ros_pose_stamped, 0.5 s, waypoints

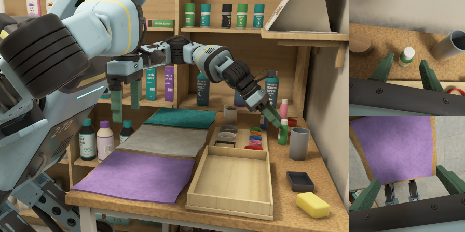R 340 -135 181, 0 0 -100, 0 -100 0, 110. L 720 240 75, 70 -11 -71, -15 -99 1, 52. Base. Camera 620 -892 397, -20 94 -27, 98 22 2
right_pose: {position: {x: 0.3402, y: -0.1345, z: 0.1808}, orientation: {x: 1.000, y: 0.000, z: 0.000, w: 0.000}}
right_gripper: {position: 0.1100}
left_pose: {position: {x: 0.7203, y: 0.2404, z: 0.0750}, orientation: {x: 0.921, y: -0.068, z: 0.382, w: 0.033}}
left_gripper: {position: 0.0519}
base: {forward: 0.0000, left: 0.0000, turn_left: 0.000}

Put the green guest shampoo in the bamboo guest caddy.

right_pose: {position: {x: 0.3401, y: -0.1345, z: 0.1805}, orientation: {x: 1.000, y: 0.000, z: 0.000, w: 0.000}}
left_pose: {position: {x: 0.7443, y: 0.2366, z: 0.0515}, orientation: {x: 0.921, y: -0.062, z: 0.382, w: 0.033}}
base: {forward: -0.0004, left: -0.0001, turn_left: 0.000}
